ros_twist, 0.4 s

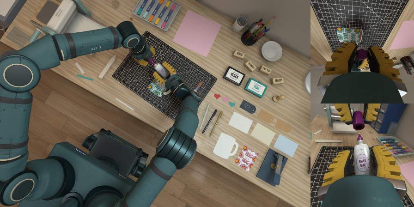R 676 -35 124, 32 94 -11, 91 -27 32, 35. L 679 34 176, 10 -29 -95, 98 -15 14, 21. Camera 438 -133 984, 10 5 -99, 49 -87 1

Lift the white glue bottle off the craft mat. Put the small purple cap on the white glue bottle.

right_twist: {linear: {x: 0.000, y: 0.000, z: 0.000}, angular: {x: 0.00, y: 0.00, z: 0.00}}
right_gripper: {position: 0.025}
left_twist: {linear: {x: 0.001, y: -0.046, z: -0.050}, angular: {x: 0.00, y: 0.00, z: 0.00}}
left_gripper: {position: 0.017}
